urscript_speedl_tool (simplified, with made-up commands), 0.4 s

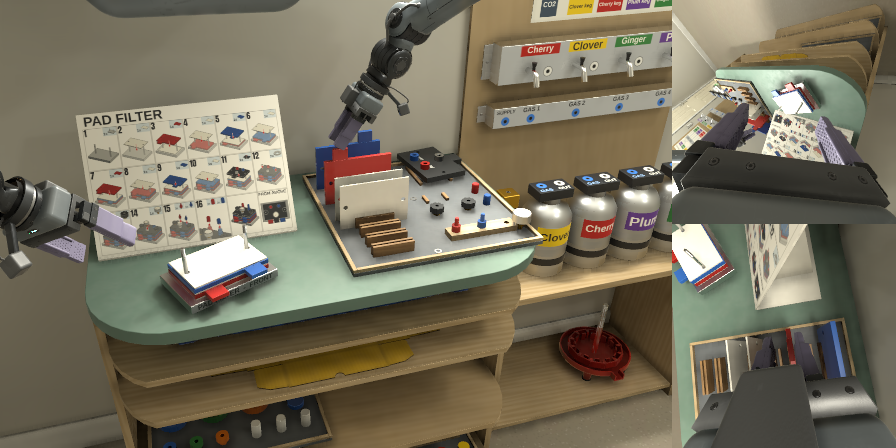R -2 563 1314, -55 82 -14, -28 -2 96, 30. L -347 491 779, 49 73 47, -87 43 25, 94. Base. Camera 735, -1 51 86, 100 1 0

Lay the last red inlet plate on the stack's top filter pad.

right: speedl(in_tool([-0.015, 0.014, -0.003, 0.01, 0.00, 0.04]), a=5)
right: rq_move(175)
left: speedl(in_tool([0.000, 0.000, 0.000, 0.00, 0.00, 0.00]), a=5)
left: rq_move(0)
set_base([0.000, 0.000, 0.000])
